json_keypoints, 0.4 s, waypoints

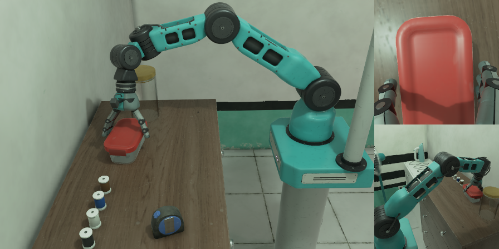R 625 152 1015, 5 32 -95, 99 -16 0, 106, tips 0 -64 121, 19 63 123, 0 62 123, -19 63 123. Camera 400 1067 1607, 4 -85 -53, -100 -2 -3
{"arm": {"points": [618.6, 113.6, 1128.4, 563.1, 161.5, 1014.5, 687.4, 141.6, 1015.1], "thumb": [0.0, -64.0, 121.3], "index": [19.3, 62.8, 123.3], "middle": [0.0, 62.5, 123.2], "ring": [-19.3, 62.6, 123.2]}}

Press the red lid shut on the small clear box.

{"arm": {"points": [615.5, 106.3, 1153.2, 560.2, 153.5, 1038.8, 684.5, 133.6, 1039.8], "thumb": [0.0, -64.7, 121.1], "index": [19.3, 62.6, 123.5], "middle": [0.0, 62.3, 123.3], "ring": [-19.3, 62.4, 123.4]}}
